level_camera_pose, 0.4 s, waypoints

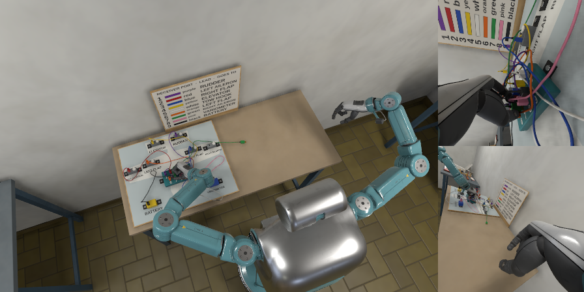R 535 1115 663, -28 95 -14, -85 -18 49, 15, tips 15 26 124, 15 68 126, 7 44 74. L -241 1298 454, -62 76 -20, 47 16 -87, 0, tips 12 -38 123, 20 -61 126, 7 -45 63. Base. Camera 1356, -2 90 43, 100 2 0
R634779416472595486415482549015t500500500i500500500m500500500 L440825364438576480547516413000t500500500i500500500m500500500 B500500500

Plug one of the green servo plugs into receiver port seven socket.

Rt500499501 L440827363436576486543520412000t505479492i500525489
